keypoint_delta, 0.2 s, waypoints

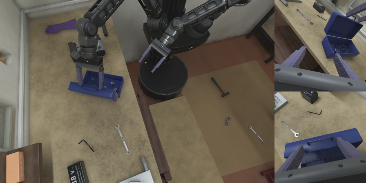R -233 655 320, -12 82 -56, -98 0 21, 92. L 50 713 466, -61 50 -62, -78 -27 56, 80. Camera 1776, -1 92 39, 100 1 0

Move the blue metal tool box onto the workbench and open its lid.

R500500500500499501500499501 L500500500
